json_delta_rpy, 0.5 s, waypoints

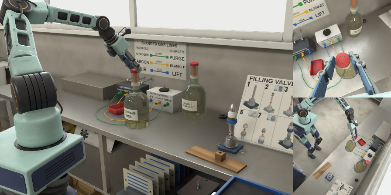R 693 55 1123, 56 -23 -79, -37 -93 1, 44. Camera -556 -679 1445, 84 45 -31, 46 -89 -4

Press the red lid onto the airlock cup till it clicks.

{"arm": {"position": {"x": -0.4, "y": 0.7, "z": 3.0}, "rotation": {"roll": 0.1, "pitch": -0.2, "yaw": 0.0}, "grip": 0.47}}
